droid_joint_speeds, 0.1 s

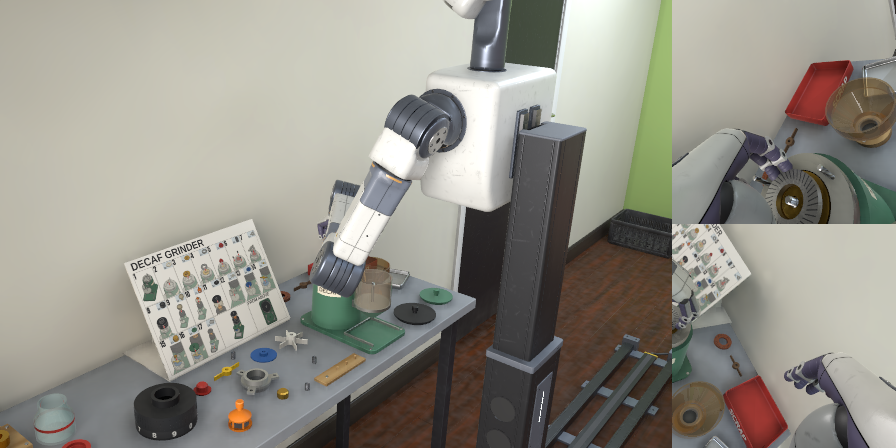R joints 5 53 2 126 62 -79 0, 450 -300 396, 0 0 -100, 87 50 0, 96, tips 15 -12 123, 21 106 124, 4 106 125, -13 107 122, -28 104 102. L joints 19 16 -52 105 12 -69 21, 451 -26 213, 0 0 -100, -81 58 0, 57, tips 15 -10 125, 24 -81 125, 7 -82 125, -10 -42 56, -22 -41 51. Torso joints 921. Base. Camera -642 1353 961, 58 -73 -36, -77 -63 3

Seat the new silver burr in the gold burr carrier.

[0.00, 0.00, 0.00, 0.00, 0.00, 0.00, 0.00, 0.00, 0.000, 0.000, 0.000, 0.000, 0.000, 0.000, 0.000, 0.000, 0.000, 0.000, 0.000, 0.000, 0.000, 0.000, 0.000, -0.01, 0.00, -0.01, -0.05, -0.01, 0.06, -0.01, 0.56, 0.000, 0.000, 0.000, 0.000, 0.000, 0.000, 0.000, 0.000, 0.000, 0.000, 0.000, 0.000, 0.000, 0.000, 0.000, 0.000, 0.000, 0.000, 0.00]
